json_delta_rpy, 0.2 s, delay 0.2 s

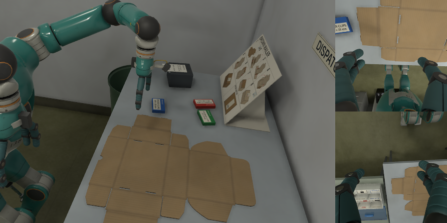R 317 -303 1034, 0 0 -100, 0 100 0, 108, tips 0 -63 146, 12 62 147, -12 62 147. L 526 107 983, -1 -2 -100, 0 -100 2, 108, tips 0 63 146, 12 -62 147, -12 -62 147. Base. Camera 636 -742 1537, -1 81 -58, 99 10 12

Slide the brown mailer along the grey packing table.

{"right": {"grip": 0.65, "thumb": {"thumb_x": 0.0, "thumb_y": 4.3, "thumb_z": -0.1}, "index": {"index_x": 0.0, "index_y": -6.8, "index_z": -1.3}, "middle": {"middle_x": 0.0, "middle_y": -6.8, "middle_z": -1.3}}, "left": {"position": {"x": 41.5, "y": 6.5, "z": -18.2}, "rotation": {"roll": -1.8, "pitch": 0.1, "yaw": 0.0}, "grip": 0.65, "thumb": {"thumb_x": 0.0, "thumb_y": -3.9, "thumb_z": 0.2}, "index": {"index_x": 0.0, "index_y": 6.6, "index_z": -1.0}, "middle": {"middle_x": 0.0, "middle_y": 6.6, "middle_z": -1.0}}}
